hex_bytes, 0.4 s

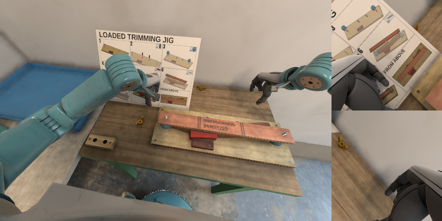R 368 393 357, 4 100 0, 1 0 100, 36, tips 15 11 125, 15 82 126, 6 43 74. L -51 395 344, 0 100 0, -35 0 -94, 33, tips 15 -13 124, 15 -79 125, 6 -44 74. Base. Camera 489, 0 82 58, 100 0 0

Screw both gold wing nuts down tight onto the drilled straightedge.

BE7AC58C47D77604F2B448028278018037CF8008008008007799268A18067F2B7FB5480D806801800811800800800800800800800
